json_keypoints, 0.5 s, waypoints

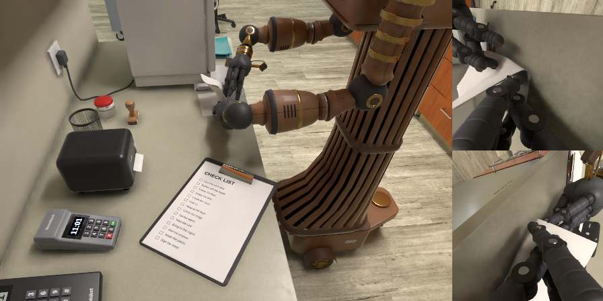R 422 -21 924, 34 75 -57, 26 51 82, 0, tips 0 28 139, 23 9 156, 0 39 157, -23 10 155. L 467 64 901, 13 -81 -57, -10 56 -82, 0, tips 0 -24 142, 23 -9 155, 0 -37 158, -23 -9 156. Camera 539 932 1551, -7 -73 -69, -100 10 0
{"right": {"points": [381.5, -111.1, 992.2, 419.4, -26.3, 915.6, 424.6, -16.1, 932.0], "thumb": [0.0, 28.2, 138.6], "index": [23.0, 9.0, 155.7], "middle": [0.0, 38.6, 157.1], "ring": [-23.0, 9.5, 154.8]}, "left": {"points": [451.8, 161.1, 969.2, 466.1, 69.5, 892.4, 468.2, 58.2, 908.9], "thumb": [0.0, -23.6, 141.5], "index": [23.0, -9.3, 154.9], "middle": [0.0, -36.8, 157.8], "ring": [-23.0, -9.2, 155.7]}}

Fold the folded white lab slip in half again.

{"right": {"points": [379.1, -109.7, 980.4, 415.7, -24.3, 903.7, 420.8, -14.1, 920.2], "thumb": [0.0, 37.9, 131.2], "index": [23.0, 8.8, 155.3], "middle": [0.0, 16.4, 156.1], "ring": [-23.0, 8.4, 155.9]}, "left": {"points": [452.1, 160.8, 968.3, 466.1, 69.3, 891.3, 468.3, 58.0, 907.7], "thumb": [0.0, -34.9, 134.1], "index": [23.0, -9.7, 154.9], "middle": [0.0, -12.7, 156.6], "ring": [-23.0, -4.7, 154.4]}}
